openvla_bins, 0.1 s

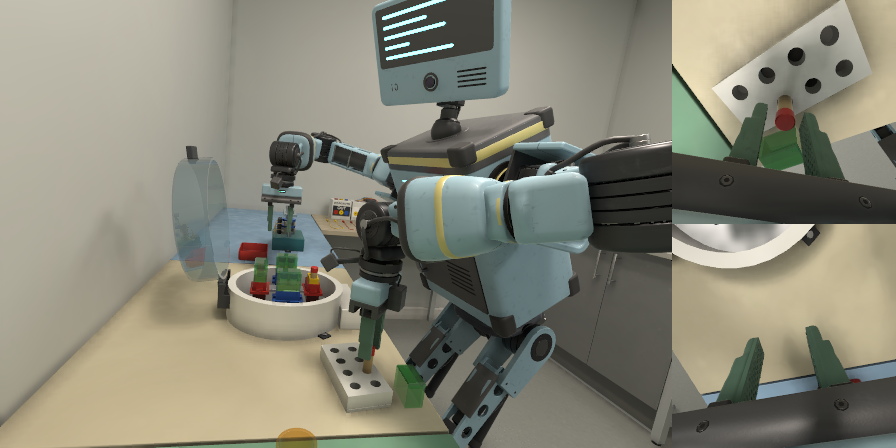R -164 9 1006, -10 98 17, -98 -7 -19, 41. L 57 204 581, -10 98 17, 45 -11 89, 32. Base. Camera 366, 10 -98 -17

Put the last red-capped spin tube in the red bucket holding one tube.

128 128 128 128 128 128 96 128 129 128 126 128 128 32 128 128 128
